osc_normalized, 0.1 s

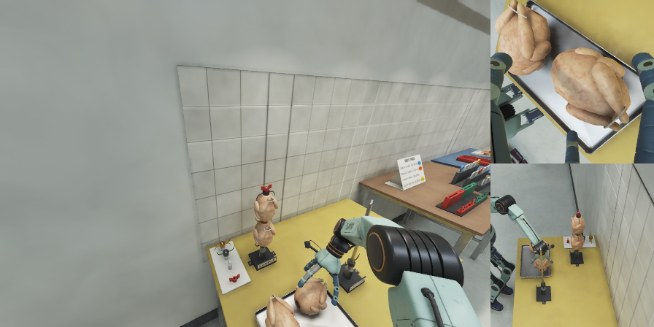R 504 -63 121, -22 47 -85, 35 -78 -52, 142, tips 0 -82 146, 71 41 147, -71 41 146. Base. Head 0 21. Camera 68 210 806, 93 0 -36, 0 -100 0

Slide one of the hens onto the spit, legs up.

[-0.008, 0.014, -0.089, 0.001, -0.013, 0.002, -1.00, 0.000, 0.000, 0.000, 0.000, 0.000, 0.000, 0.000, 0.000, 0.000, 0.000, 0.000, 0.000, 0.000, 0.000]
